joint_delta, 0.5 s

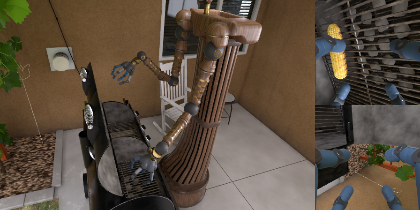R joints 8 0 -9 136 -1 -86 46, 660 -234 1391, 76 0 -64, 45 -71 54, 89, tips 0 -54 179, 55 0 179, 0 54 179, -54 0 179. L joints -5 10 44 77 20 -65 -14, 662 477 997, 52 -12 -85, -74 -56 -38, 111, tips 0 66 179, 65 0 179, 0 -65 179, -65 0 179. Torso joints 776. Camera 910 1401 2169, -31 -79 -53, -94 33 5

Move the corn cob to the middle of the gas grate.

R527508472504500488502500i500500500m499500500r500500500 L498497498513499492507501t500500500i500500500m500500500r500500500 T479
